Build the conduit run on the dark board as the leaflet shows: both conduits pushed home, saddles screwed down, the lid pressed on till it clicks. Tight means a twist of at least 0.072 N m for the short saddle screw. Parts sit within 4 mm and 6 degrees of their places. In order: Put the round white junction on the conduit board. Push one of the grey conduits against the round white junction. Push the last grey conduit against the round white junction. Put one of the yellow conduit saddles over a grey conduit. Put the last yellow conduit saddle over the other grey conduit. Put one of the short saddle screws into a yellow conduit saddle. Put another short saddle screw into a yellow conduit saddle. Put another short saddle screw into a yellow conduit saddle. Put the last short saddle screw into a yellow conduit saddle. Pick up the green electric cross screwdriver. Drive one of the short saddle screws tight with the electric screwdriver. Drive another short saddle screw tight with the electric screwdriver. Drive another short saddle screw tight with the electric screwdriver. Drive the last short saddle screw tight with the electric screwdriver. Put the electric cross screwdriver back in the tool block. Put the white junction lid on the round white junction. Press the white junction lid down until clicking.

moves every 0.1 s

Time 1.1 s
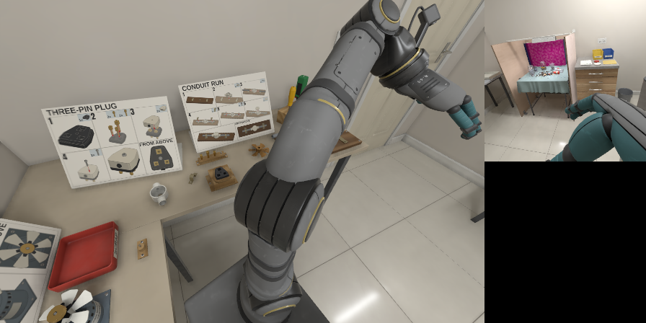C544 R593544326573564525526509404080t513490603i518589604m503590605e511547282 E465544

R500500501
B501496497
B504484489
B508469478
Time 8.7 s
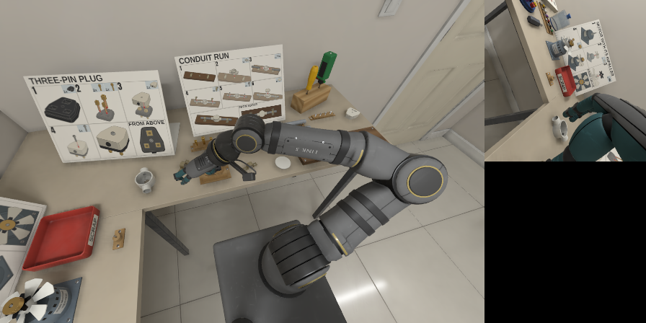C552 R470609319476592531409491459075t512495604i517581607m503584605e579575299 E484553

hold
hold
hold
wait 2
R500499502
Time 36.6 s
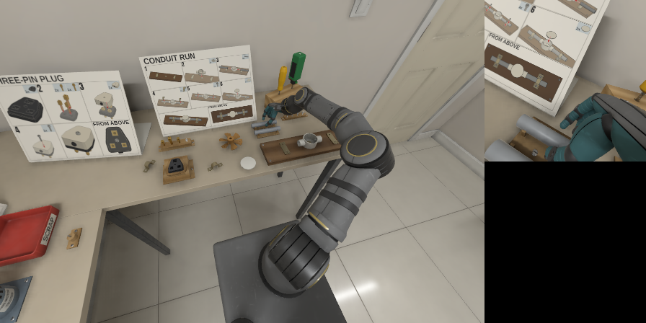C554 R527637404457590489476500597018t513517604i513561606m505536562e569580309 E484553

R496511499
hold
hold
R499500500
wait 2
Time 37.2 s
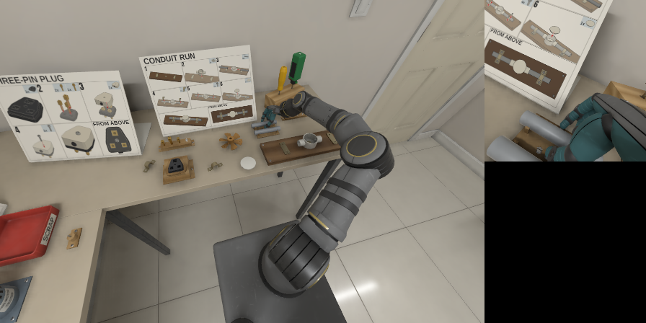C554 R526640404458590490476500597018t513517604i513561606m505536562e569581309 E484553

Rt500505500i500494500
Rt500511500
Ri500494500
Rt500504500i500494500
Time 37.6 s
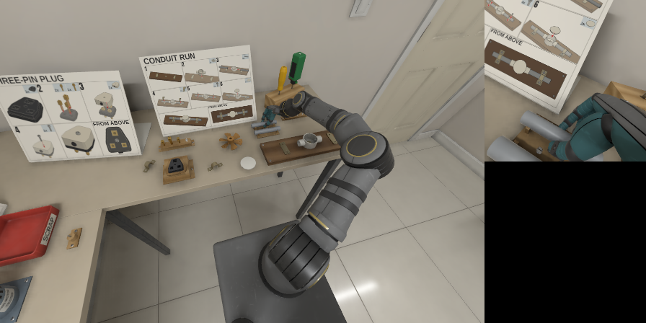C554 R526640404458590490476500597008t513525605i513555606m505536562e569581309 E484553

Rt500500499i500497499
Rt500505499i501493498m500500499
Rt501511497i502489496m500500497
Rt501514496i502487496
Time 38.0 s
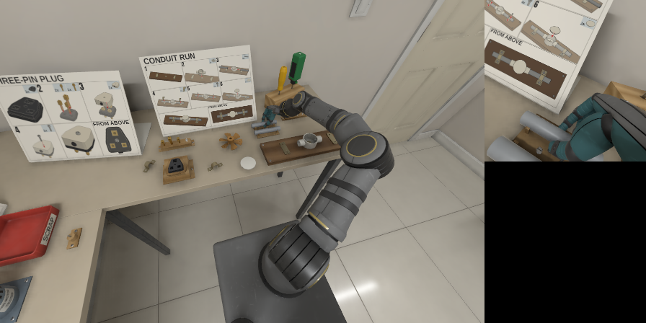C554 R526640404458590490476500597007t513525604i513553605m505537561e569581309 E484553

R500497500m500500497
R500491500t501514496m500500497
R500482500i502487496
R500471500m500500497
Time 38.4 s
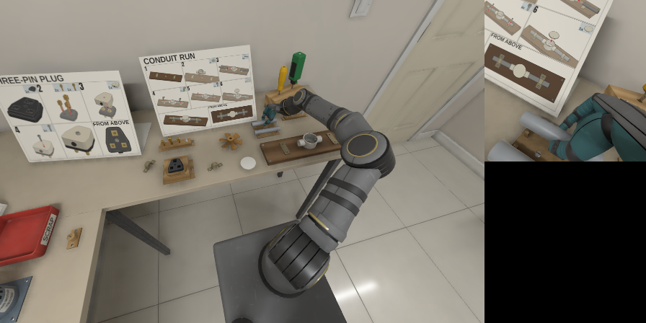C554 R526637404457590490476499597006t513526604i513553605m505537557e569580309 E484553

R500470500
R500478500
Rm500500498
hold
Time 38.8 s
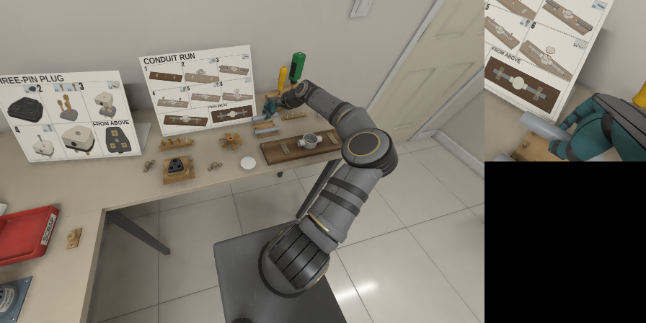C554 R526630404458590490476499597006t513526604i513553605m505537555e567577308 E484553

hold
Rt502513496m500501498
R501499497
R507493483
R513488467
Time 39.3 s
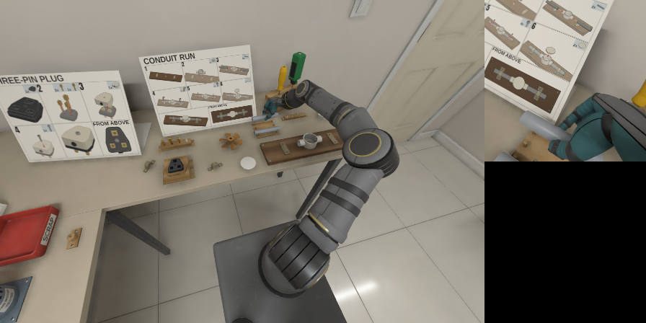C554 R526630403457590490476499597007t513526604i513553605m505538553e568577306 E484553

R519486453
R521490447499501500500
R521495445
R520500446
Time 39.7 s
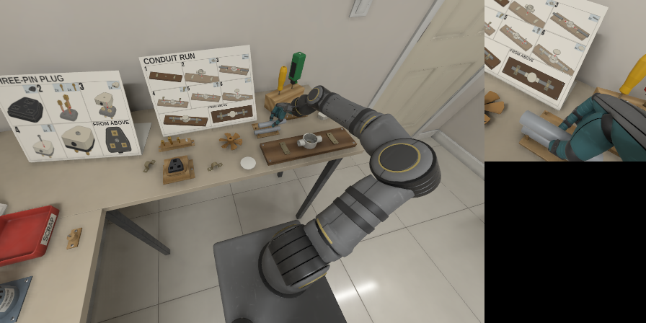C554 R533626387457590491477499597007t513526604i513553605m505538553e573569291 E484553

R519505450
R517511454499500500500
R515517461
R512521468
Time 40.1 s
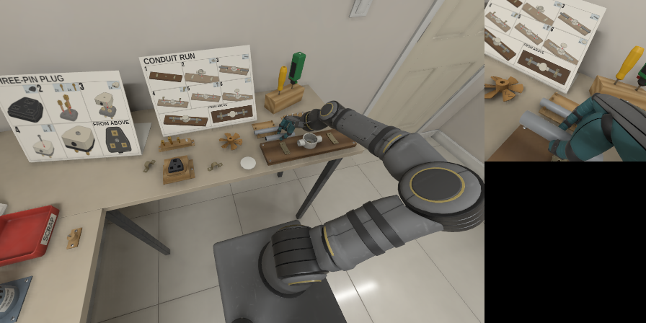C554 R538628373457590491477500597007t513526604i513553605m505538553e577567276 E484553

R508517480
hold
R501503497
hold
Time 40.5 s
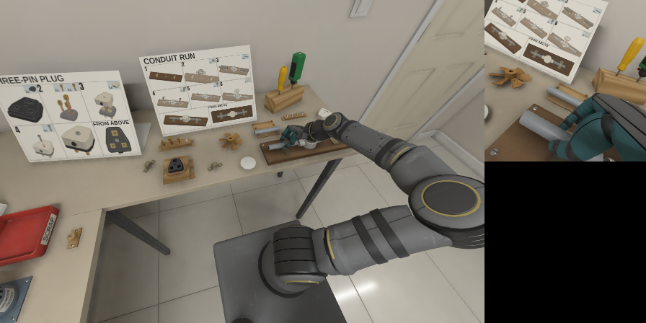C554 R540633366457590490477500597007t513526604i513553605m505538553e578568272 E484553

hold
hold
R503502502
R505505503500500499500
R506507503
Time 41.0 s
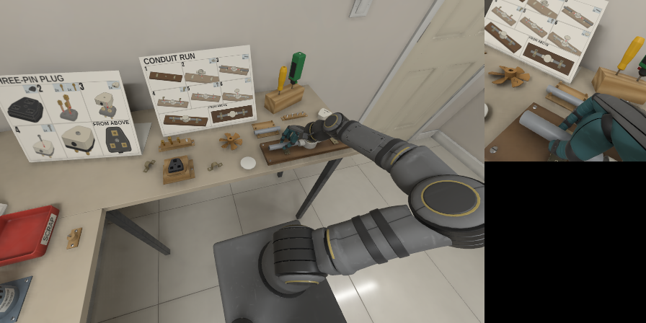C554 R541634366457590490477500597007t513526604i513553605m505538553e579568272 E484553

R505507503
R505504502
R506502502
R507501502
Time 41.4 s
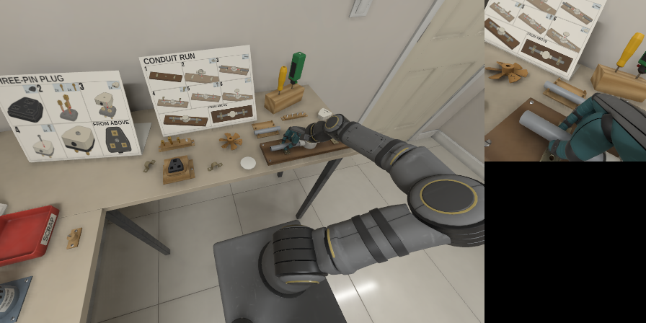C554 R543635367458590490477500597007t513526604i513553605m505538553e579569273 E484553

R508500503
R509500503
R509500503
R510500503
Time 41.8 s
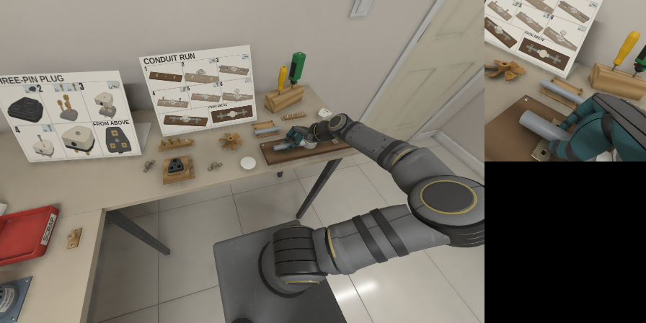C554 R546636367458590490477500597007t513526604i513553605m505538553e580570273 E484553

R509500503
R507500502
hold
hold
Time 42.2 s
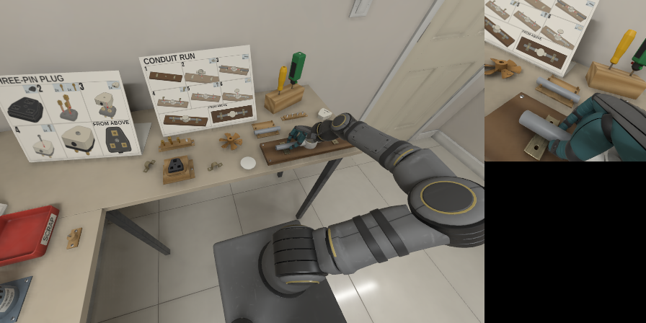C554 R548636368458590490477500597007t514526604i514553605m505538553e581571273 E484553

hold
Rt501507498i501493498
Rt499500500i499500500
Rt500499500i500501500
Rt500498500i500502500
Rt500498500
